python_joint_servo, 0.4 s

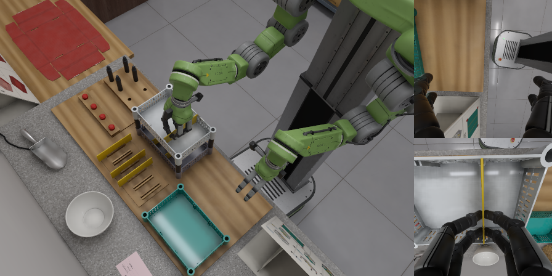R joints -5 -14 74 61 125 143 32, 528 -152 178, 18 3 -98, -12 99 1, 0, tips 18 -5 146, 18 7 146, -18 7 146, -18 -5 146. L joints -10 -52 89 76 62 -146 77, 370 128 132, 1 -7 -100, -99 -12 0, 126, tips 18 91 134, 18 -92 135, -18 -91 135, -18 92 135. Torso joints 838. Base. Camera 822 337 1184, -32 -36 -88, -82 57 6
right.servo_j([-0.093, -0.248, 1.297, 1.068, 2.174, 2.501, 0.564])
right.gripper.move(0.000)
right.move_thumb(0.018, -0.005, 0.146)
right.move_index(0.018, 0.007, 0.146)
right.move_middle(-0.018, 0.007, 0.146)
right.move_ring(-0.018, -0.005, 0.146)
left.servo_j([-0.180, -0.915, 1.556, 1.327, 1.087, -2.542, 1.342])
left.gripper.move(0.126)
left.move_thumb(0.018, 0.091, 0.134)
left.move_index(0.018, -0.092, 0.135)
left.move_middle(-0.018, -0.091, 0.135)
left.move_ring(-0.018, 0.092, 0.135)
torso.move(0.838)
base.move(0.000, 0.000, 0.000)

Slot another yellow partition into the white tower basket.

right.servo_j([-0.092, -0.245, 1.273, 1.080, 2.190, 2.481, 0.578])
right.move_thumb(0.019, 0.022, 0.128)
right.move_index(0.018, -0.031, 0.117)
right.move_middle(-0.018, -0.034, 0.115)
right.move_ring(-0.018, 0.035, 0.115)
left.move_thumb(0.018, 0.092, 0.134)
